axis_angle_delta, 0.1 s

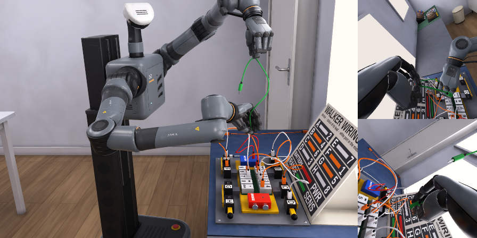R 552 -274 240, 48 33 -81, 18 87 45, 0, tips 15 39 122, 24 58 126, 6 47 122, -13 47 120. L 562 -232 472, 0 0 -100, -53 85 0, 0, tips 17 -38 108, 24 -49 109, 6 -45 63, -14 -43 56. Base. Camera 609 -1358 623, -26 92 -30, 97 26 -5

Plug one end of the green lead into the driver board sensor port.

right position: -0.3 -2.9 -3.5; rotation: 0.13 0.99 -0.06 0.3; thumb: 0.7 2.8 -1.3; index: -0.2 -2.4 -1.1; middle: 0.0 -0.4 -0.2; ring: 0.0 0.0 0.0
left position: 0.4 -2.3 -3.8; rotation: -0.62 -0.76 0.20 0.4; gripper: 0.0; thumb: 0.2 -1.1 -0.6; index: -0.1 1.0 -0.7; middle: 0.0 0.0 0.0; ring: 0.0 0.0 0.0
base: 0.0 0.0 0.0
